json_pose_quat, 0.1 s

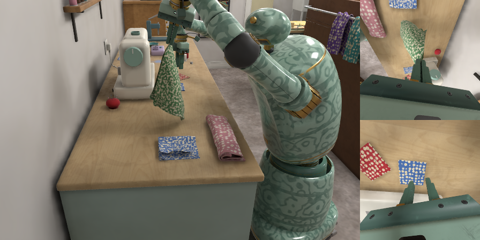R 527 -338 258, 4 4 -100, -34 94 3, 30. L 586 82 472, 23 -28 -93, 94 -17 28, 2. Base. Camera 622 1093 686, -6 -89 -46, -100 7 0
{"right": {"position": [0.527, -0.338, 0.258], "rotation": [0.023, -0.174, 0.984, 0.018], "gripper": 0.030}, "left": {"position": [0.586, 0.082, 0.472], "rotation": [0.184, 0.766, 0.616, 0.000], "gripper": 0.002}, "base": [0.000, 0.000, 0.000]}

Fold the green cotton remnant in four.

{"right": {"position": [0.530, -0.312, 0.264], "rotation": [0.058, -0.234, 0.970, 0.042]}, "left": {"position": [0.584, 0.083, 0.473], "rotation": [0.188, 0.815, 0.548, 0.015], "gripper": 0.000}}
